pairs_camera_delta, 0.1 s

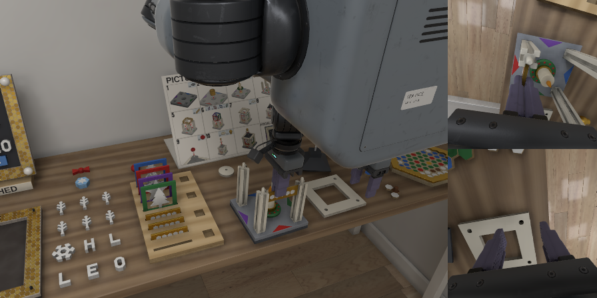R 395 105 1087, -2 83 55, 38 52 -76, 56. L 137 101 946, -3 84 55, -38 -51 77, 5. Base. Camera 749, 2 -83 -55

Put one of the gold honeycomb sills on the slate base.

R: position x=+1 y=+0 z=+0 grip=+1 | L: position x=-2 y=+30 z=+19 rotation rx=+0.5 ry=+0.3 rz=-0.5 grip=-5 | base forward=+0 left=+0 turn_left=+0.0
